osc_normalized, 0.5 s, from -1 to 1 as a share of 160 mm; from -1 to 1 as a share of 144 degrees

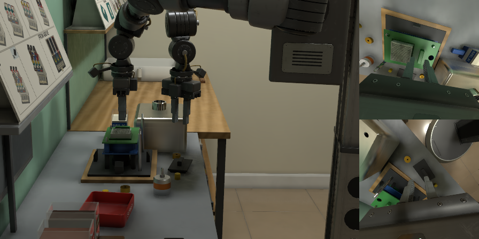R 394 -60 905, 0 0 -100, -93 36 0, 27. L 565 -23 916, 0 0 -100, 22 -97 0, 24. Base. Camera 101 1509 1333, 18 -95 -26, -98 -19 2

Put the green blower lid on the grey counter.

[0.054, -0.354, 0.225, 0.002, -0.001, 0.348, 0.51, 0.005, -0.026, -0.004, -0.001, 0.000, -0.002, 0.57, 0.000, 0.000, 0.000]
